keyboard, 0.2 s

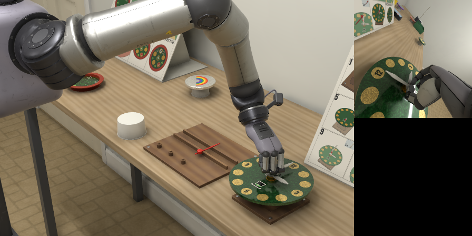R 175 676 1010, 3 100 -4, 35 -5 -93, 0, tips 15 32 88, 16 48 90, 6 36 62, -8 34 56. Base. Camera 747, -2 47 88, 100 4 0

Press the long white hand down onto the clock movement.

> r2 thumb 0 3 -1 index 0 -2 -1 ring 0 0 -1
